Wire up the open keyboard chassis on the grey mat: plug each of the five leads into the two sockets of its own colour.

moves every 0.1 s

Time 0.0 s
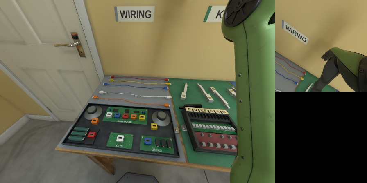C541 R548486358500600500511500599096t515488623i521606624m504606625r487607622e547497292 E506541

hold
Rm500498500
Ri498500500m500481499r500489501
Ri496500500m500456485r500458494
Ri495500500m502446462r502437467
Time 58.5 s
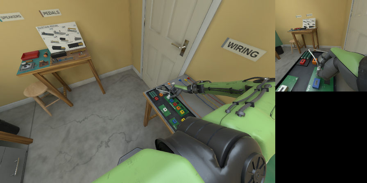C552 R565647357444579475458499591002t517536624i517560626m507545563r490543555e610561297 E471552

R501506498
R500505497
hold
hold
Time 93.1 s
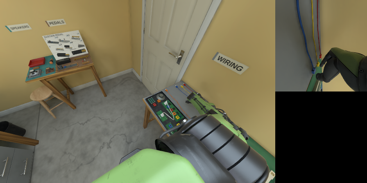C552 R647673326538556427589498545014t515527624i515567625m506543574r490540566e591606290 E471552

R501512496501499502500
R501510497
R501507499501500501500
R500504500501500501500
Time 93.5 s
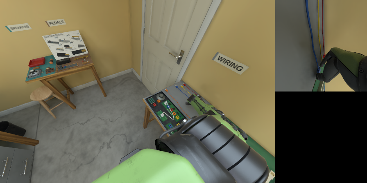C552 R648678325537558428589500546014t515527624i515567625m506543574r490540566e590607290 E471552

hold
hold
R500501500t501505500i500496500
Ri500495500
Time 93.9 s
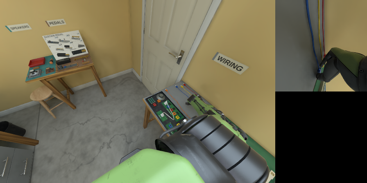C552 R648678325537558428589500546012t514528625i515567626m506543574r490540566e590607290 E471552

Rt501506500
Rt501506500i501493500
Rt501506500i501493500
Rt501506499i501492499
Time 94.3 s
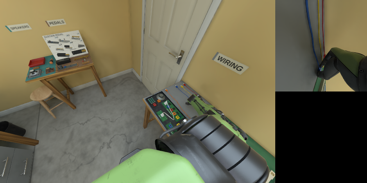C552 R648678325537558428589500546005t515534625i515564627m506543574r490540566e590607290 E471552

Rt500506500i501490499
Rt501505499i502491498
Rt502514495i503481494m500500498r500500498
Rt503523490i505473488m500500497r500500497
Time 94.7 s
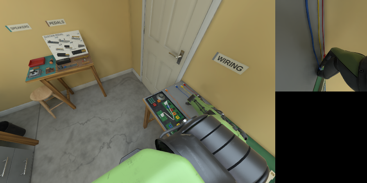C552 R648678325537558428589500546002t515536625i515562627m506543573r490540565e590607290 E471552

Rt503526489i505471487m500500497r500500497
R499499500t503525489m500500497r500500497
R499496500499500499500m500500497r500500497
R499492500499500498500t503524490m500500497r500500497
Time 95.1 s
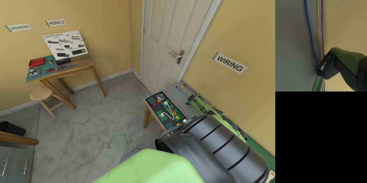C552 R648676325538557427589499546000t514537624i518561627m506544569r490540561e590607289 E471552

R500488500498501497500t503521491i502475489m500500497r500500497
R500487500498501497500t504513495i500482493m500500497r500501497
R499488500t505511497i500485495m500500497r500501497
R499493500499500498500t505512496i501487495m500500497
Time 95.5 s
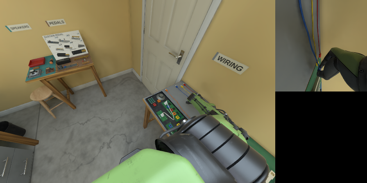C552 R648672325540554426589497545003t516534625i516560626m506544565r490541557e592605289 E471552

R500497500t503514496i502487496r500501499
Rm500501498
hold
Rt501513496m500501499r500501499
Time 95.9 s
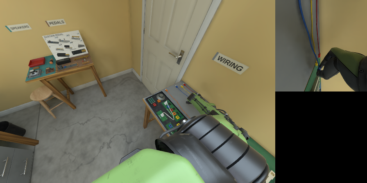C552 R648671325540554426589496545003t516535625i516561626m506545563r490542556e592605289 E471552

hold
R496495502498498500500
R491485506496493499500
R485475511495487498500
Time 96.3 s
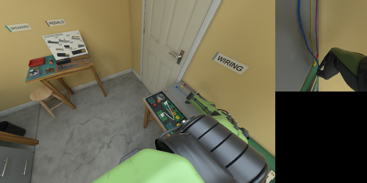C552 R645667327546551427586497552003t516535625i516561626m506545563r490543556e594604287 E471552

R479469513494483497500
R475466514493479497500t500515494i502483494
R471465515493476498500t501518493i503481493
R468466516493473498500t501520492i504479492
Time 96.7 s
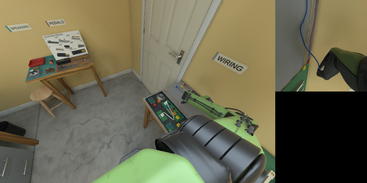C552 R635652334569543442564500577002t516536624i515561626m506545563r490543556e603595282 E471552

R465469517493471499500t502522491i504476490
R463474517492470500500t502525490i504474489
R461479518492469501500t504525489i500472487
R461485519493469502500t509523490
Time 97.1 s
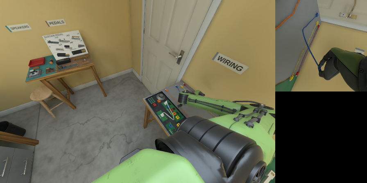C552 R620642343589538474524510597000t509537623i518560626m506545563r490543556e610581283 E471552

R460491520493469504500t513523491
R459499521492469505500t513525490i503474489
R458505521491470507500
R459512521491471510500t504528488i504475489
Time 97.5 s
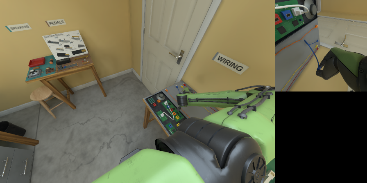C552 R603642353589545510478522595002t519535624i517560626m506545563r490543556e611566292 E471552

R460517522492473512500e491472526
R463520520491477515500e486471530
R468521517491481516500t501526489
R472520515491485518500
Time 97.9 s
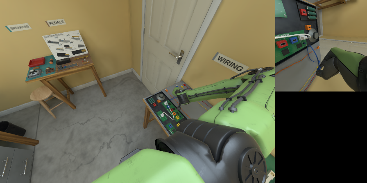C552 R588651361571564529445525580002t518536624i516560626m506545563r490543556e607555302 E471552

R475519512491489520500
R479517510491493522500
R482514508491497523500
R485510505490500524500
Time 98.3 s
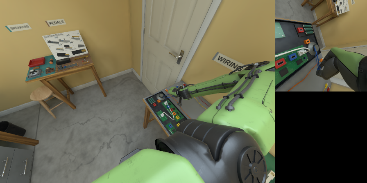C552 R578658365544586524432515572002t518536624i516560626m506545563r490543556e604552306 E471552

R487507502489501524500t500523491i504477491
R490504499488502524500t499520492i503480492
R492501496487503524500t499513496i501487496m500500499
R494497493486503524500
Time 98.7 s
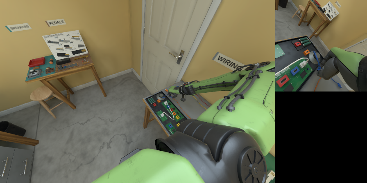C552 R573660364512599506431504573003t516535624i515561626m506545562r490543556e604552306 E471552

R496493490485504524500t501512496
R497490488484506524500
R498487485483507524500
R498486482482508524500
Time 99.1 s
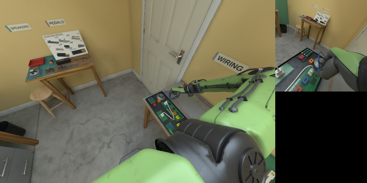C552 R571655358476596483438498579003t516535624i515561626m506545562r490543556e606555303 E471552

R499487481483509523500
R500489482485509520500i502486495m500500501
R500491484487507516500t500513496
R500493489491505511500
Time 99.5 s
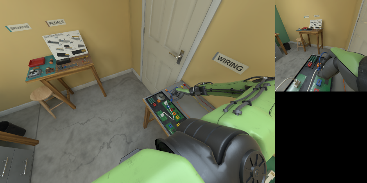C552 R569650350449580469448500586003t516535624i515561626m506545563r490543556e609560297 E471552

hold
hold
R499500499500500500500
hold
R500502500
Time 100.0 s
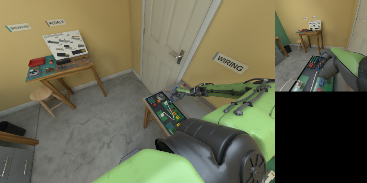C552 R569650349446578468449500586003t515535624i515561626m506545563r490543556e610561296 E471552

R500508500e500508501
R500517500e500516500
R499524500e500522500
R500527501e500524499
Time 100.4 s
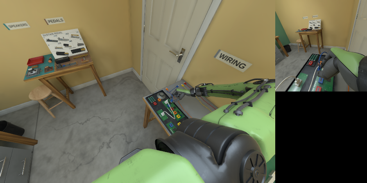C552 R569650349447579468449500586003t515535624i515561626m506545563r490543556e610561296 E471552

R500527501e500524499
R500524501e500523500
R500518501e499520502
hold
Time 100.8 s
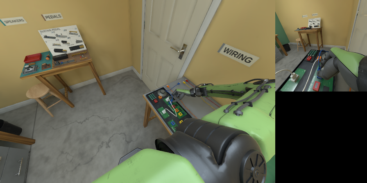C552 R569650349447579468450500586003t515535624i515561626m506545563r490543556e610561296 E471552

hold
hold
hold
hold
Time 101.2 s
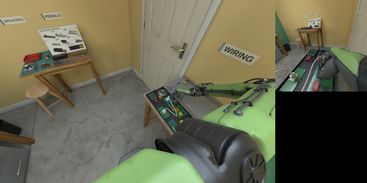C552 R570650349447578468449500586003t515535624i515561626m506545563r490543556e610561296 E471552

R500502500
R499503500501501499500
R499502500
hold
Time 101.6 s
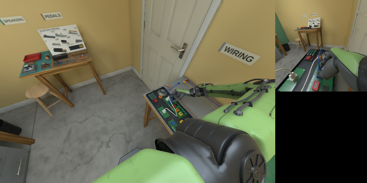C552 R569651349447579469450500587003t515535624i515561626m506545563r490543556e610561295 E471552

hold
R500502500502498498500
R500504499504496497500
R500504499503497497500
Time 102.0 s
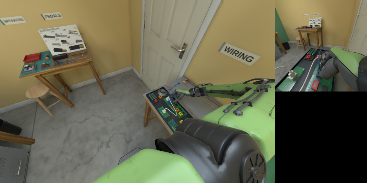C552 R569652349450581470448499585003t515535624i515561626m506545563r490543556e610561296 E471552

R500503499
R500503500501500499500
Rt501516495i503484495
R500502500t501519493i503482493
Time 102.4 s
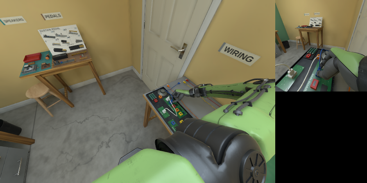C552 R570652349452583472447498585003t516535624i516560626m506545563r490543556e610561296 E471552

R501502499t501521492i504479492
Rt501523491i504477491
R500502498t501525489i504475489
R499502498t502526489i502473488
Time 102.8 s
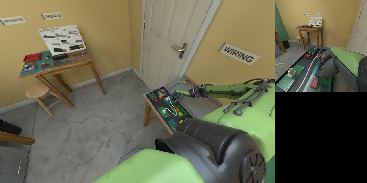C552 R570653349452583472447498585002t516536624i518561626m506545563r490543556e610561296 E471552

R498502499
hold
R500502500500501500500
hold
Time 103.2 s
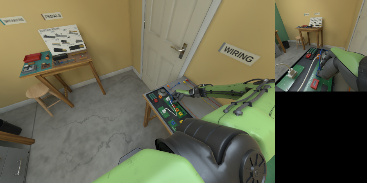C552 R570653349451583472448498585002t516536624i515561626m506545563r490543556e610561296 E471552

R500503499
hold
hold
R500501500
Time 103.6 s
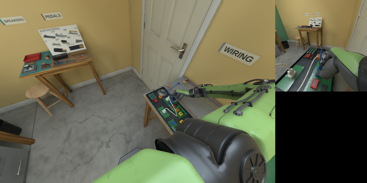C552 R570653350451583472448498585002t516536624i515561626m506545563r490543556e610562296 E471552

R501500500
R500499500499499501500
R500497500
Rt501522491i504476490
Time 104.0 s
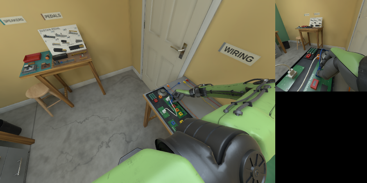C552 R570652349451582471447498585002t516536624i515561626m506545563r490543556e610561296 E471552

Rt500515495i503484495m500500499
Rt500512496i498487495
Rt506511496i495487495
hold
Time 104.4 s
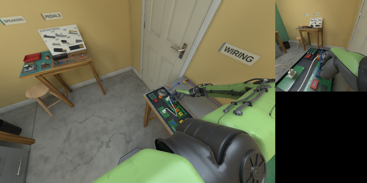C552 R570652349451582471447498585003t513535624i516561626m506545562r490543556e610561296 E471552

Rt505513496i502487496m500500501
hold
hold
R499498499499501502500
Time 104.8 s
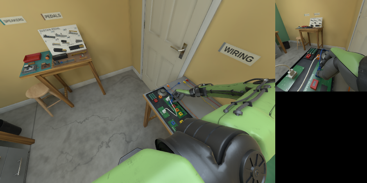C552 R570652349451582471447498585003t516535624i516561626m507545563r490543556e610561296 E471552

R499497499498501503500t500513496
R499499499498501502500
R499502499500501500500
R499504499
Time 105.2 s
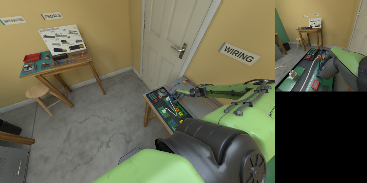C552 R569651349448580471449498586003t515535624i516561626m507545563r490543556e610562295 E471552

R500503500501501499500
R500502500
R499502500500501499500t502516495i503484495
R500502500t502518494i503481494
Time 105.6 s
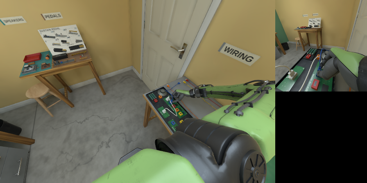C552 R569652349449581472450498586003t516535624i516561626m507545563r490543556e610562295 E471552

R501502499t502521492i503479492
R500502498t502523491i503477491
R500502497t503525489i504475489
R499502497t503526489i504474488
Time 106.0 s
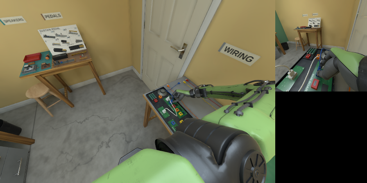C552 R570652349449581472450498586002t516536624i516561626m507545563r490543556e610562295 E471552

R498502498500500500500i504473488
R498502499
hold
R500503499
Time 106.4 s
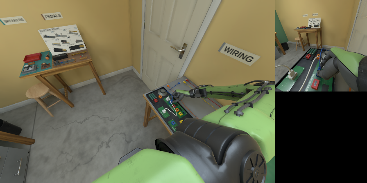C552 R570652349449581472450498586002t516536624i516560626m507545563r490543556e610562295 E471552

hold
hold
hold
R499501499
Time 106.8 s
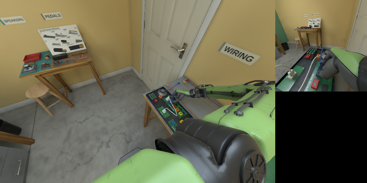C552 R570652349449581472450498586002t516536624i516560626m507545563r490543556e610562295 E471552

R499499500
R500498501499499500500
R500497500
Rt501519493i503480493
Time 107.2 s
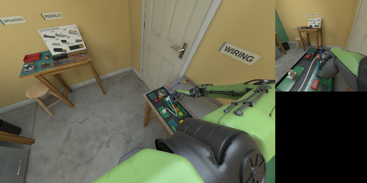C552 R570652349449581471449499586002t516536624i516560626m507545563r490543556e610562295 E471552

Rt501512496i502487496m500500499
hold
hold
hold
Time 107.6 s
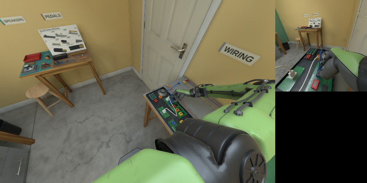C552 R570652349449581471449499586003t515536624i516561626m507545562r490543556e610562295 E471552

hold
R499500500501498499500
R499501501501497497500
R499502501501498497500
R499503500501500498500
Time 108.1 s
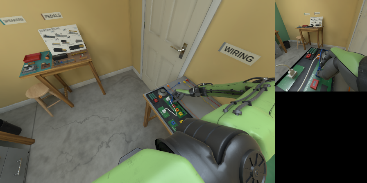C552 R570652349452582470446499584003t516536624i516561626m507545562r490543556e610560296 E471552

R499503500
R499502500501501499500t501515495i502483494m500500501
R500502500t501517494i502481493
R501502499500500500500t502520493i503479492
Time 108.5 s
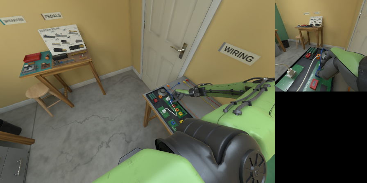C552 R570652350453583472447499585002t516536624i515561626m507545563r490543556e610561297 E471552

R501502497t502522491i504476490
Rt502525490i505474489
R499501498i501472487
R497501499t502525489
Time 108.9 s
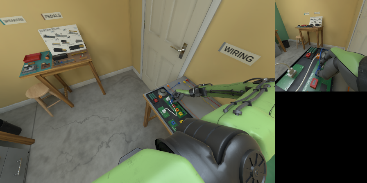C552 R570652350452583471447499585002t516536624i517561626m507545563r490543556e610561296 E471552

R498502499i503473488
hold
R500502499
hold
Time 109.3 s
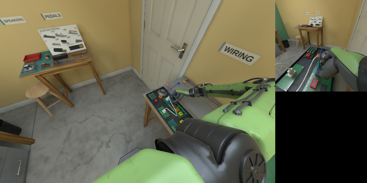C552 R570653350453583471447499585002t517536624i518561626m507545563r490543556e610561296 E471552

hold
R499502498
R498502497
hold
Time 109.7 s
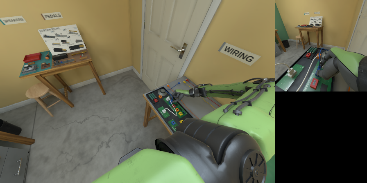C552 R570653349453583471447499585002t517536624i518561626m507545563r490543556e610561296 E471552

R498502497
hold
R498503497
R499504496
